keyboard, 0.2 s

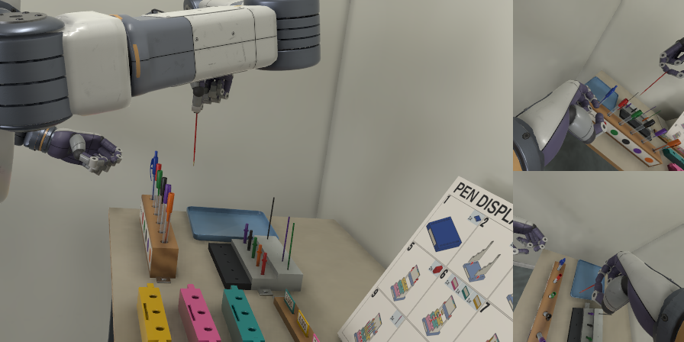R -86 209 1271, -1 100 0, 10 1 100, 0, tips 17 38 106, 19 51 108, 6 45 63, -10 42 56, -22 42 51. L -253 343 1323, 77 34 -54, -57 0 -82, 3, tips 17 -34 106, 18 -60 108, 7 -44 74, -10 -40 66, -21 -39 60. Camera 1245, 3 23 97, 99 -13 0

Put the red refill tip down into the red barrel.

R> a37 w14 q3
